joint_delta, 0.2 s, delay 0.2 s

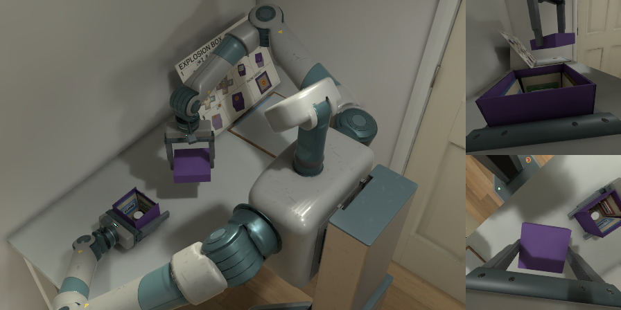R joints 104 24 -107 119 -84 75 -41, 491 -64 150, -1 -1 -100, 74 68 -1, 110. L joints 48 47 -80 91 -22 43 -109, 545 70 27, -1 -99 -17, -100 1 0, 101. Torso joints 697. Base. Camera -356 746 1431, 44 -52 -73, -77 -64 0

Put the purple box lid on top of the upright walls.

R488324516318536495777494 L501500500501500499501494 B500500500
